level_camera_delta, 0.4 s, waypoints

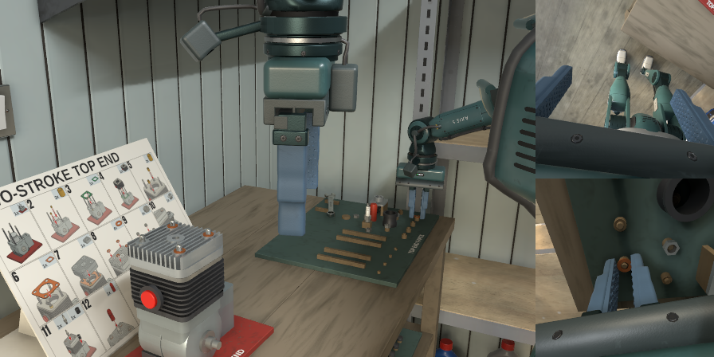R 370 487 1300, 0 100 1, -94 -1 33, 16. L 28 157 465, 0 100 0, 17 0 99, 110. Base. Camera 516, 0 29 96, 100 0 0

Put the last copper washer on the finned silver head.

R500485500500501500496 L501499500 B500500500
